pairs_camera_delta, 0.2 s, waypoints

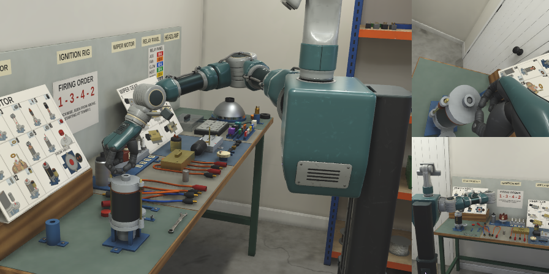R -225 98 1301, -3 96 28, -73 17 -67, 0, tips 18 35 106, 19 55 108, 7 43 65, -9 40 58, -21 40 53. Base. Camera 656, 4 -96 -28

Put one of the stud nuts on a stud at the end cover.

position x=-4 y=-1 z=-3 rotation rx=+0.4 ry=-12.0 rz=-3.6 thumb thumb_x=+0 thumb_y=+5 thumb_z=-2 index index_x=+0 index_y=-4 index_z=-2 middle middle_x=+0 middle_y=+1 middle_z=-2 ring ring_x=-1 ring_y=+1 ring_z=-2 little little_x=+0 little_y=+1 little_z=-2 | base forward=+0 left=+0 turn_left=+0.0
